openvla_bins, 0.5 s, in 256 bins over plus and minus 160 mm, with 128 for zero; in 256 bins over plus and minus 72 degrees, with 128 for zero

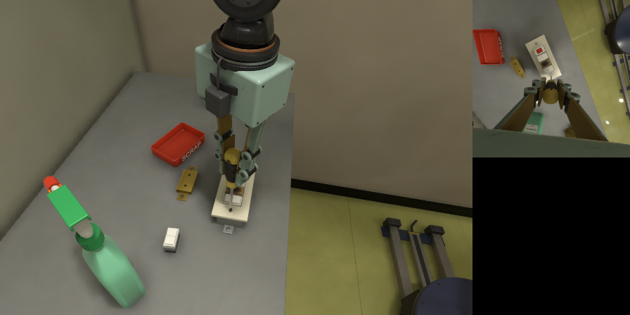R -3 21 552, -6 67 74, 74 53 -42, 31. Base. Camera 631, 5 -67 -74

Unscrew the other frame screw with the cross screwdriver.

126 127 129 131 83 79 0 128 128 128
